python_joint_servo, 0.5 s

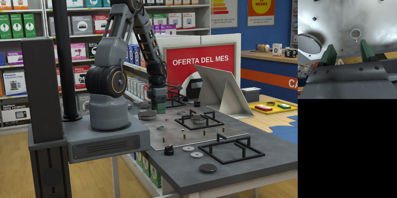R joints -38 22 129 1 29 40, 334 212 91, 0 1 -100, -5 -100 -1, 67. Torso joints 574. Base. Camera -183 -1143 470, 32 92 -22, 94 -34 -5
arm.servo_j([-0.655, 0.383, 2.249, 0.012, 0.508, 0.691])
arm.gripper.move(0.067)
torso.move(0.574)
base.move(0.000, 0.000, 0.000)

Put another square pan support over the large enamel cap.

arm.servo_j([-0.207, 0.321, 2.359, -0.006, 0.464, 0.234])
arm.gripper.move(0.025)
